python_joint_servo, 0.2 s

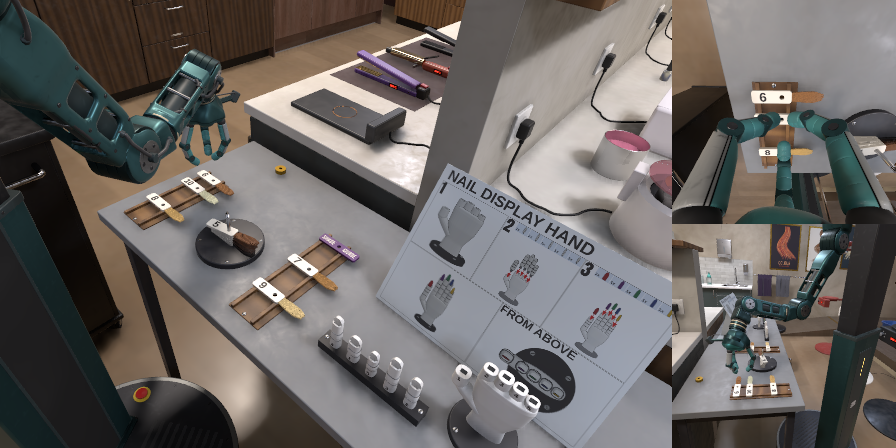R joints -85 25 80 22 -72 145, 83 495 102, 0 -2 -100, 49 -87 1, 27, tips 0 -14 152, 12 7 152, -32 19 153. Torso joints 782. Base. Camera 495 -368 701, -8 75 -66, 98 17 8
arm.servo_j([-1.487, 0.435, 1.390, 0.384, -1.255, 2.538])
arm.gripper.move(0.027)
arm.move_thumb(0.000, -0.014, 0.152)
arm.move_index(0.012, 0.007, 0.152)
arm.move_middle(-0.032, 0.019, 0.153)
torso.move(0.782)
base.move(0.000, 0.000, 0.000)

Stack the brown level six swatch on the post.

arm.servo_j([-1.505, 0.495, 1.284, 0.378, -1.188, 2.539])
arm.move_thumb(0.000, -0.013, 0.152)
